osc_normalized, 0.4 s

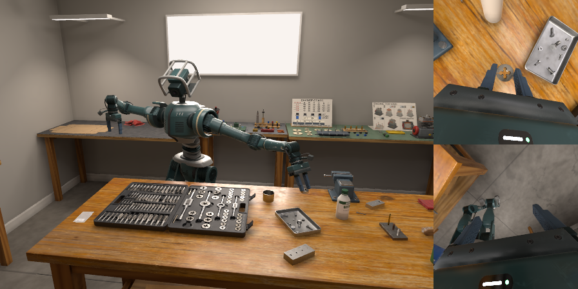R 301 -368 241, 0 1 -100, 0 -100 -1, 110. L 102 883 99, 19 48 -86, 93 -36 1, 36. Base. Camera 1488 1394 756, -76 -58 -29, -61 80 -1

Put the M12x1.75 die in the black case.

[0.000, 0.000, 0.000, 0.000, 0.000, 0.000, -1.00, 0.000, 0.000, 0.000, 0.000, 0.000, 0.000, 0.52, 0.042, -0.050, -0.130]
